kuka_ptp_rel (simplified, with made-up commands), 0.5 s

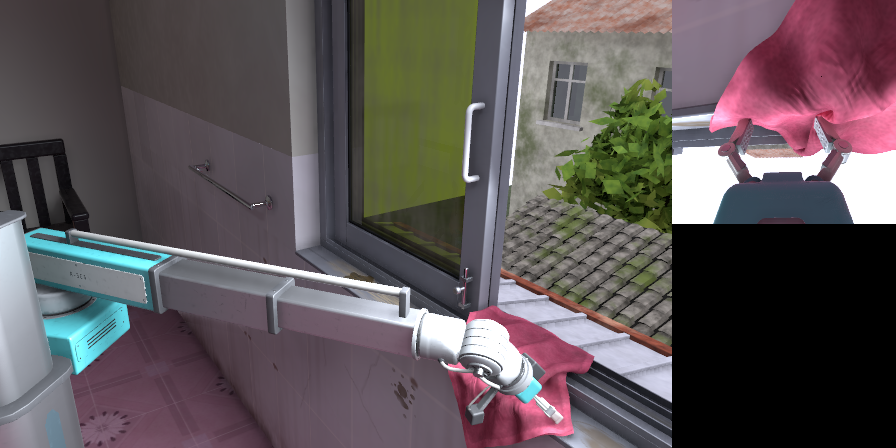R joints 100 231 231 32 -61 -51, -44 -1034 929, 38 -56 -74, 84 54 2, 67. Torso joints 572. Camera -899 -886 1555, 91 23 -34, 24 -97 -1

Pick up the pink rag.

PTP_REL {A1 0.26, A2 -2.7, A3 -2.7, A4 1.85, A5 1.93, A6 -1.71}
GRIP(46.6)
